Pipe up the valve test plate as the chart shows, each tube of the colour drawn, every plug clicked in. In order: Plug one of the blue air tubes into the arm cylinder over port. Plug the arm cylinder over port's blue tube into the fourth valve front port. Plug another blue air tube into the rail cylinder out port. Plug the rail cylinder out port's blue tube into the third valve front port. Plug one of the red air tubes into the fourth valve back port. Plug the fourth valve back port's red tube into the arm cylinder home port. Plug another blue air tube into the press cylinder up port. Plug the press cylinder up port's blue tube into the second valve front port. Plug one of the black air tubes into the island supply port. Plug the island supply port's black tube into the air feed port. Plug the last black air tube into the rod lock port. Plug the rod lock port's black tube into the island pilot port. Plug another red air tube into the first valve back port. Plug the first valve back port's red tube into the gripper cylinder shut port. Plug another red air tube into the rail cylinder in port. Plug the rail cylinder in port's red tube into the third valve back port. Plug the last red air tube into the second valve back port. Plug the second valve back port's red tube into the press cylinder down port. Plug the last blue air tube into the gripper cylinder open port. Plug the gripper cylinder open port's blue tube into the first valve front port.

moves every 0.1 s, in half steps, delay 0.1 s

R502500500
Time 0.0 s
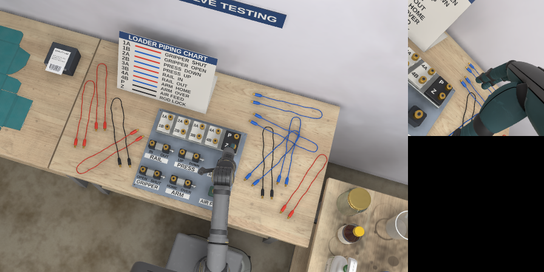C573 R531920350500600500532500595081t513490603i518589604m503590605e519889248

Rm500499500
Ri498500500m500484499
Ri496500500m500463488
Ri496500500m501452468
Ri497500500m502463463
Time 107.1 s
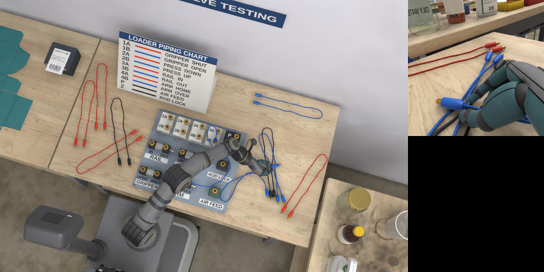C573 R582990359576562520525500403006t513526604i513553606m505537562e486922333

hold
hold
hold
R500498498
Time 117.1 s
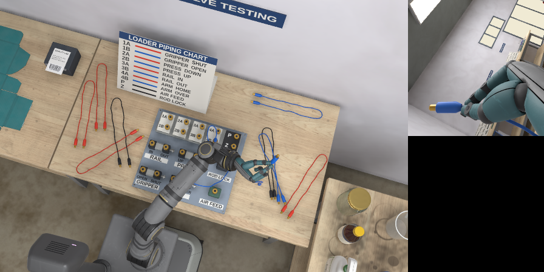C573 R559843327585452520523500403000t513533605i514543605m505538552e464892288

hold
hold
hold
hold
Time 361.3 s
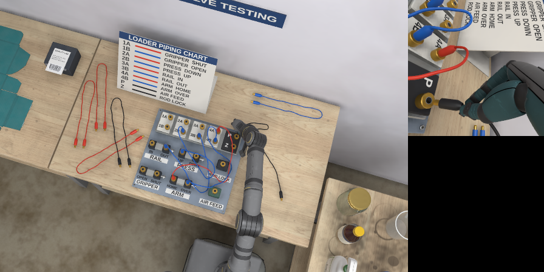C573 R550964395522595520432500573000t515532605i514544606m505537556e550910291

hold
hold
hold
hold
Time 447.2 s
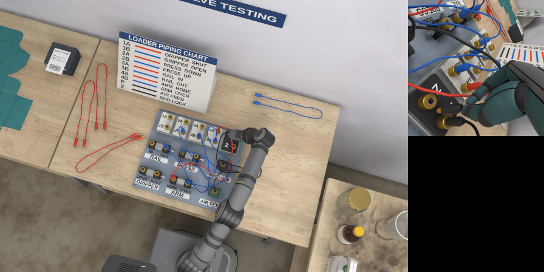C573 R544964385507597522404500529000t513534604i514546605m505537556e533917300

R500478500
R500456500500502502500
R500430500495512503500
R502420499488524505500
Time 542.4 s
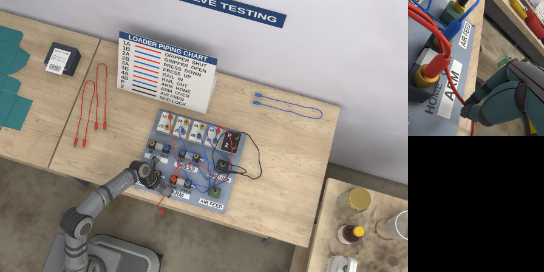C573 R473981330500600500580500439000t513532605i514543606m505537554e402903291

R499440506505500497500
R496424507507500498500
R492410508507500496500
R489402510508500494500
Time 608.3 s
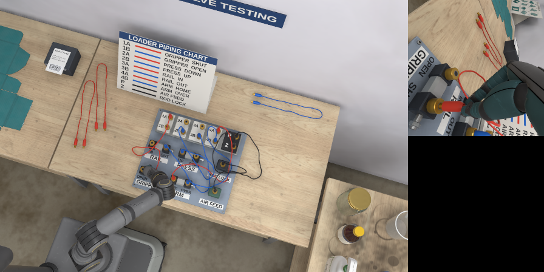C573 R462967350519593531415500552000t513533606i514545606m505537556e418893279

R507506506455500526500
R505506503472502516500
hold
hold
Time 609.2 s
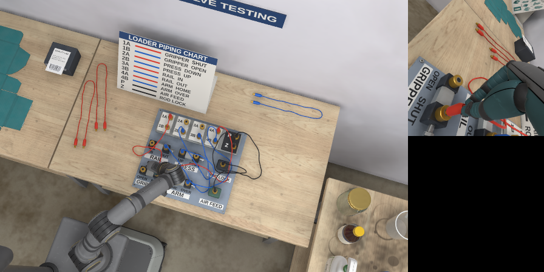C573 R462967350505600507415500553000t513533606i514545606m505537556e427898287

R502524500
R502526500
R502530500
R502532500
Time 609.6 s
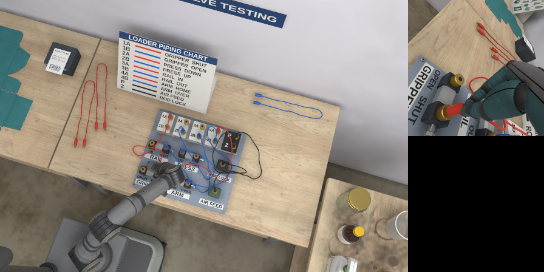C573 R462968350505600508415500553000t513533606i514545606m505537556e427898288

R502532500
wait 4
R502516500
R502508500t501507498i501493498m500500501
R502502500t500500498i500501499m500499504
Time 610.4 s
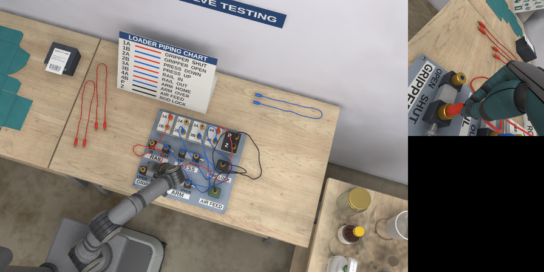C573 R462969350505600508415500553000t512533606i514545606m505537556e428899288

R500496498t500494499i499507500m500500505
R493492486500500500500t500493499i499508499m500500505
R483484475t501493499i499510498m500500504
R478456470t501496500m500500502
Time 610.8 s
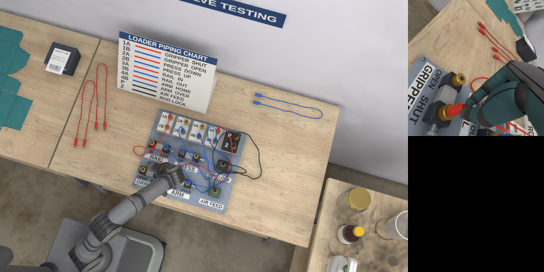C573 R462969350505600507415500553000t512530605i513546606m505537560e427899287

R480432473t501499500i500503500
R488424481
R496436491t500501500
R500460498
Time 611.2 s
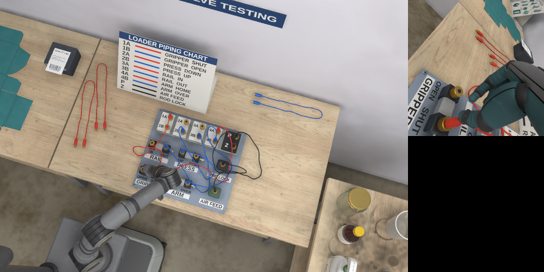C573 R459960346505600508415500553007t513525605i513554605m505537562e422895283

hold
hold
R500500500
hold
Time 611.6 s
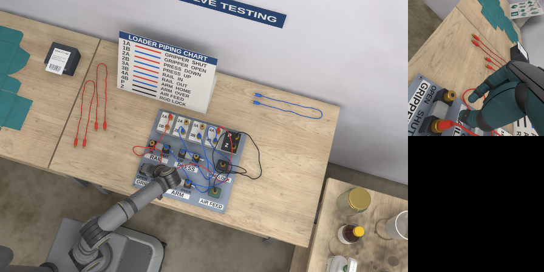C573 R459955345505600507415500553006t513526605i513553605m505537562e421894282

hold
B503502500
B513507500
B527516500
B540523499
B548529499
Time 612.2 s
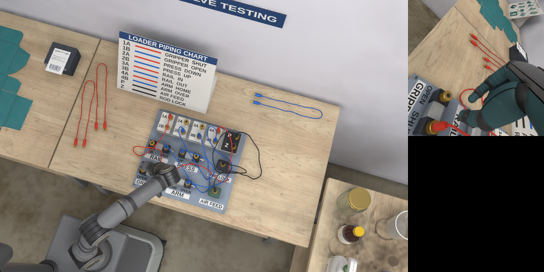C573 R458955350505600508415500553006t513526605i513553605m505537562e420894288

B552531499
B552531500
B546527500
B536521500
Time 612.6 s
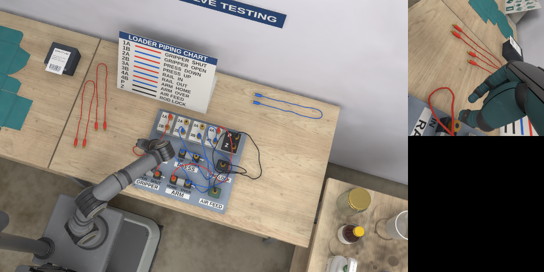C573 R453955373505600507415500553006t513526605i513553605m505537562e415894310

B522513499
hold
hold
hold
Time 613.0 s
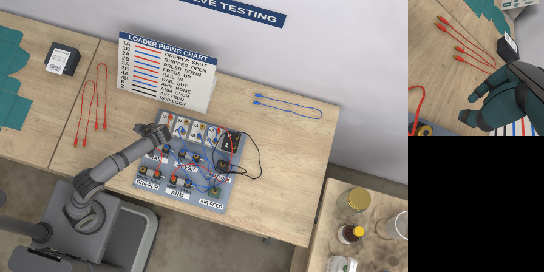C573 R450956385505600507415501553006t513526605i513553605m505537562e412894322

hold
hold
hold
hold
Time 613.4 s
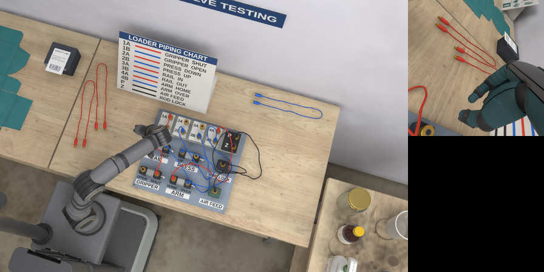C573 R450955384505600507415500553006t513526605i513553605m505537562e412894321

R500500502
R489506512495496505500
R466518529487490511500
R432534554476482521500
R394550575464474528500
R358564585450468535500
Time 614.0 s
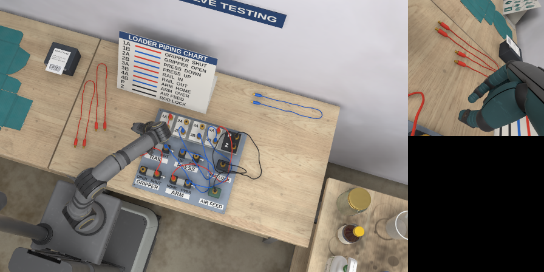C573 R446957387500600502413499549006t513526605i513553605m505537562e414896325

R327576586438462535500
R308582573429460530500
R298584554425458523500
R303582533424458515500
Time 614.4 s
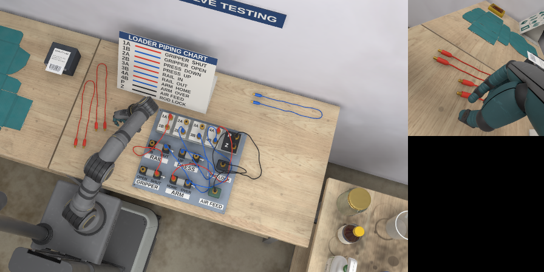C573 R420968400484594470406495533006t513526605i513553605m505537562e418906342

R322574513433462507500
R352562500444468501500
R391546490459476498500
R434528490474484498500
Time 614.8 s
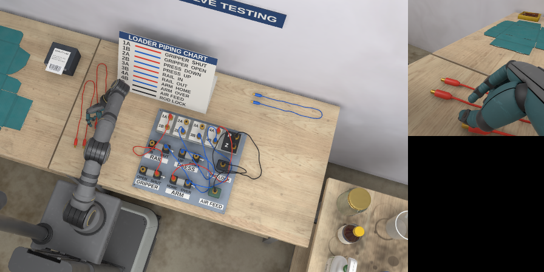C573 R391980403490574433401498513006t513526605i513553605m505537562e411923360

R468514495
hold
hold
hold
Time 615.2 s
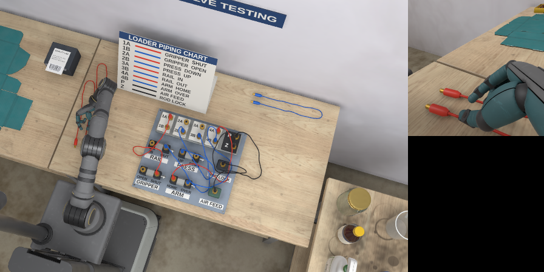C573 R382984401496565424400500505006t513526605i513553605m505537562e406928364

R501506486504502501500
R502516474506504501500
R501528461508504500500
R500536459508504500500
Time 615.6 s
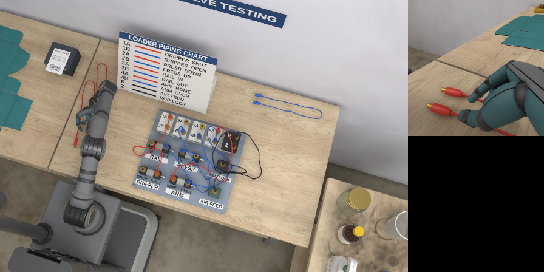C573 R382985400495566425400500506006t513526605i513553605m505537562e407926363

R500534467
R499528477
R500516490502502500500
hold
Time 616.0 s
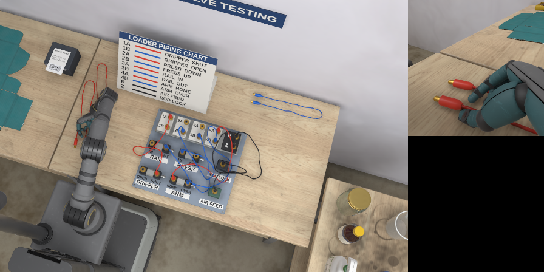C573 R382991394494569428400500508006t513526605i513553605m505537562e408922360

hold
Rt499502500i500497500
Rt499505500i500495500
Ri500494500
Rt499505500i501493500
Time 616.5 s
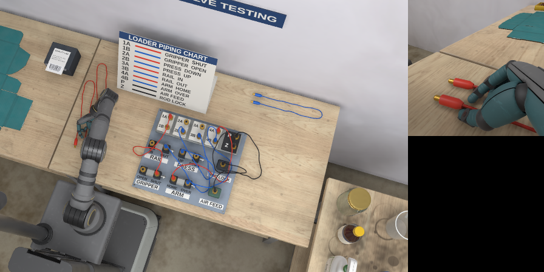C573 R382991394493569428400499509005t514527605i513552606m505537562e408921360

Rt499505500i501493500
Rt499505500i501492499
Rt499505500i501492498
Rt498507500
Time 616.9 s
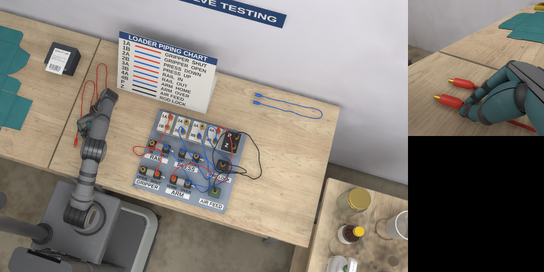C573 R382991394493569428400499509000t514532605i514546606m505537562e408921360

Rt498506499i500495498
Rt499508497i501490497m500500499
Rt499514495i502484494m500500497
Rt500515495i503484494
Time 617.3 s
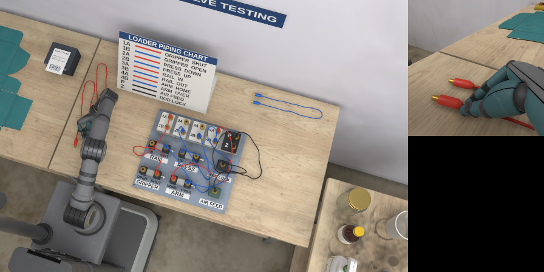C573 R382991394493569428400500509000t514533606i514546606m505537562e408921360

Rm500500497
Rm500500497
hold
Rm500500497
hold
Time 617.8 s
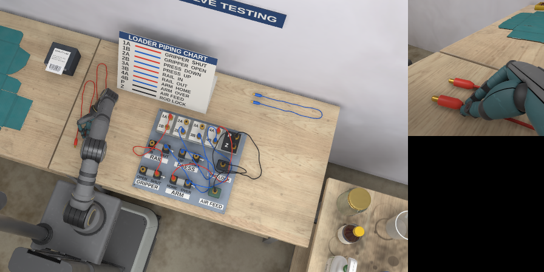C573 R382991394493569428400500509000t514533606i514546606m505537557e408921360

Rm500500497
hold
R500500500m500500498
R500494500m500501498
R500492500
hold
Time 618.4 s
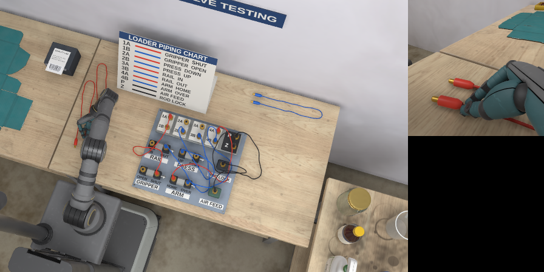C573 R382991394493569428400500509000t514533606i514546606m506537553e408921360

Rt499512496i502487495
Rt499509497i502489496m500500501
Rm500499503
hold
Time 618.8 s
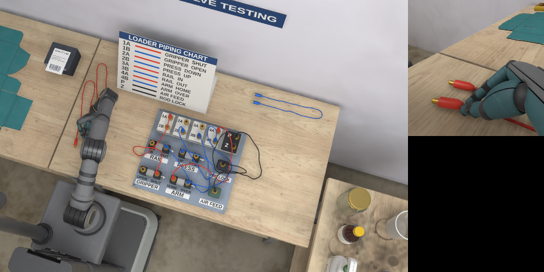C573 R382990394493569428400500509000t514534606i513546606m505538553e408921360

Rm500499503
hold
R500492498
R500468498
R500438498
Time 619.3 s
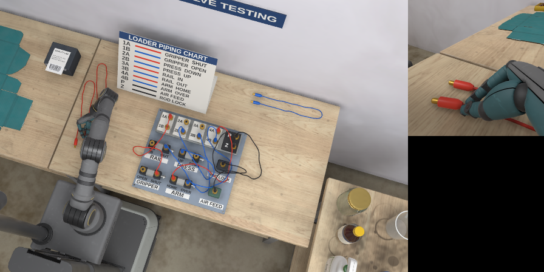C573 R382990394493569428400500509000t514534606i514546606m505537556e408921360

R502404500
R504380499502500499500
R511358498511504498500
R526352494521508497500
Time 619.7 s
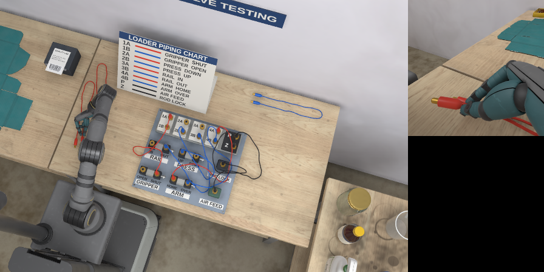C573 R382977394493570428400500509000t514534606i514546606m505537557e407915356

R558358491538516495500t499510497i502487496
R592380485551520492500t499511497
R624410482558524489500t499512496i502486495m500501499
R642438481559524487500t499513496i502485495m500501498
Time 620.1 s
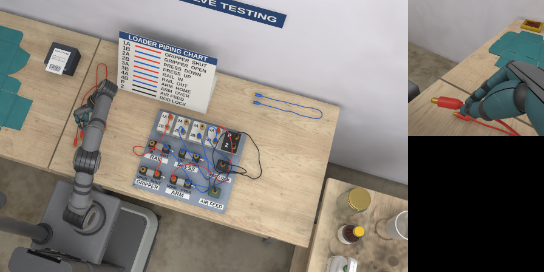C573 R389955394491581442401500516000t515533606i514546606m505537557e407903344

R655464481557522487500t499514495i502484494
R660480483555522484500m500500498
R661492481554522482500t499515495m500500498
R661496481554522480500
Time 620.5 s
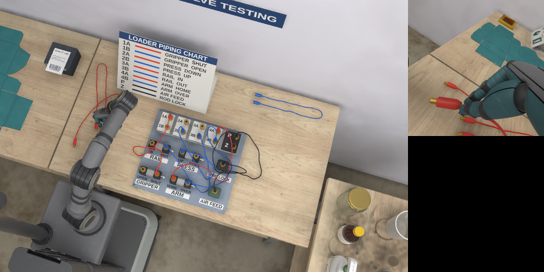C573 R412948392491596473404499529000t516533606i516545606m505537555e408896330

R659498480555522478500
R658500482556524474500
R650506482558526471500t497514495i499486494
R632520482557526468500t497515495
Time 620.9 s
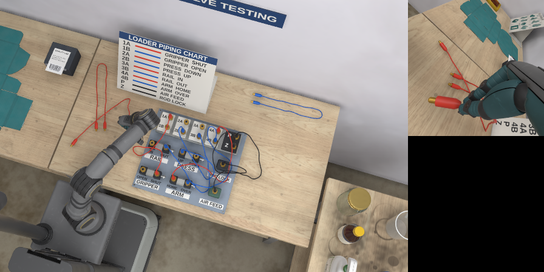C573 R438947390501600504409499540000t517533606i517545606m505537553e410894323

R594554485545520474500i497485494
R556584491529514480500i496494497
R523592497
R508578500i498494497
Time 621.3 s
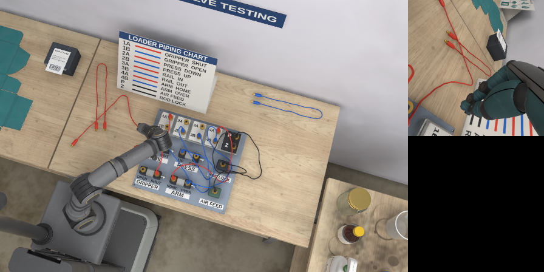C573 R456954388517594529414500551000t510538604i518536603m505537553e411893319

R502546500t504499501i497506502m500500502
Ri497506502m500499505
Rm500499506
Rm500499506
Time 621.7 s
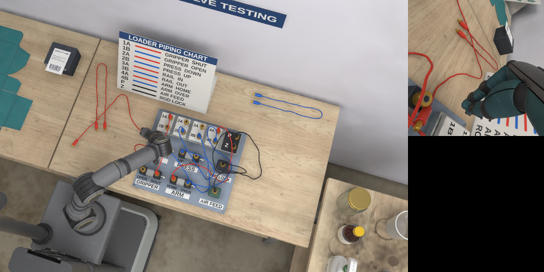C573 R458964388520593531415500553000t509537605i516539605m505537555e412894319

Rt505500500m500500504
R500500502t505500500m500500503
Rt505499500i500503501
hold
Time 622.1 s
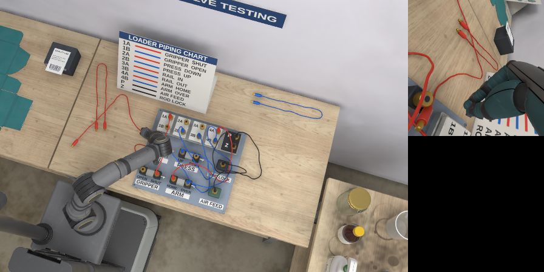C573 R458964388520593531415500553000t507537604i515540605m505536561e412894319

Rt504500500m500500501
Ri500502501
Rt504501499i500501500
Rt504502499i501500500m500500499
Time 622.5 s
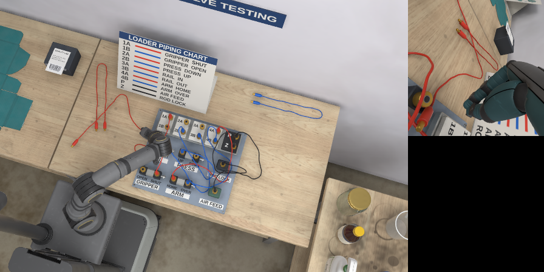C573 R458964388520593531415500552000t507537604i515540605m505536562e412894319

Rt504503499i501499500m500500498
R500488500t504501499i501501500
R500466500t503494501i499507502
R505446503498512501500t503486501i500515502m500500501
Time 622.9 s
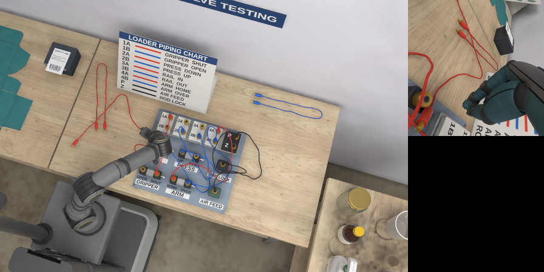C573 R458963388520593531415500552000t508537603i516539604m505536561e412894319

R515438508492530506500t503483501i499520502m500500502
R525446514489552512500t502488500i499515500
R535466517486566515500
R539484518486566515500t501498500i498503499
